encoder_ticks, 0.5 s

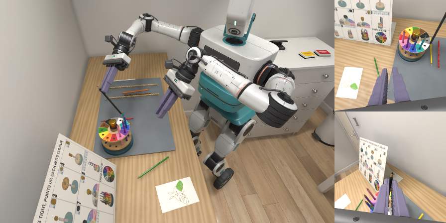R joints 104 64 -94 106 -100 35 -134, 630 -203 1118, 76 46 -46, 30 -87 -38, 7. L joints 107 24 -83 109 76 -89 75, 506 27 1086, 55 -10 -83, -17 -99 0, 13. Torso joints 344. Base. Camera 824 457 1640, -45 -54 -71, -78 62 2
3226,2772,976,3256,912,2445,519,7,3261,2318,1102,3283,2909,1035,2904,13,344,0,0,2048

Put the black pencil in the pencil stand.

3192,2767,950,3284,687,2335,488,0,3262,2318,1102,3282,2909,1035,2904,13,343,0,0,2048
